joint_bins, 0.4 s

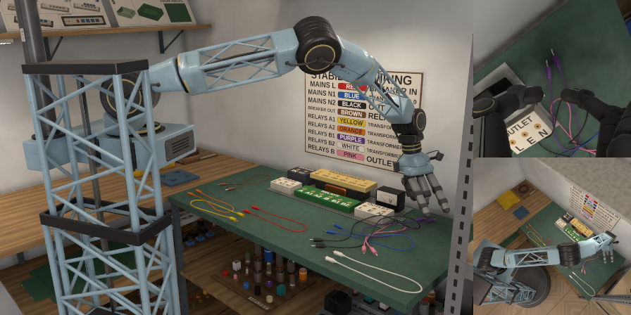R joints 67 74 33 65 128 -46 -53, 606 -696 916, 3 -16 -99, -86 -51 5, 25, tips 0 -25 158, 30 125 157, 0 23 160, -30 124 157. Torso joints 706. Camera -857 -791 1505, 85 45 -29, 45 -89 -5

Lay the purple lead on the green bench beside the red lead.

125 138 129 114 128 125 123 42 128 128 128 128 128 128 128 128 128 128 128 128 128
